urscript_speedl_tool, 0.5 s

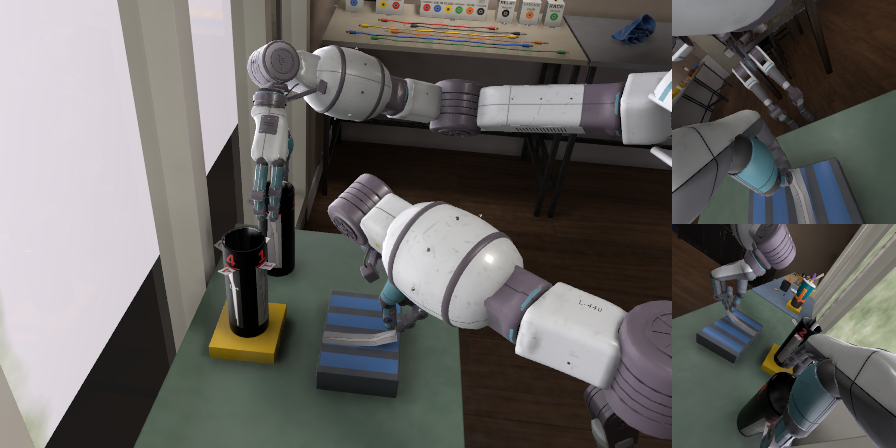R -96 655 1025, 2 100 0, -13 1 -99, 111, tips 21 -8 153, 30 124 155, 5 124 154. L 136 746 764, -18 98 5, -97 -17 -15, 0, tips 20 -47 153, 25 -63 153, 9 -55 79. Camera 846, 2 58 82, 100 -4 0

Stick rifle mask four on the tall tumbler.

speedl(in_tool([0.001, 0.002, 0.000, 0.00, 0.00, 0.00]), a=5) # right
rq_move(16) # right
set_thumb([0.000, 0.000, 0.000]) # right
set_index([0.000, 0.000, 0.000]) # right
set_middle([0.000, 0.000, 0.000]) # right
speedl(in_tool([-0.002, 0.007, -0.030, 0.00, 0.00, 0.00]), a=5) # left
rq_move(255) # left
set_thumb([0.002, -0.003, 0.000]) # left
set_index([0.000, -0.002, 0.001]) # left
set_middle([0.000, -0.002, 0.000]) # left
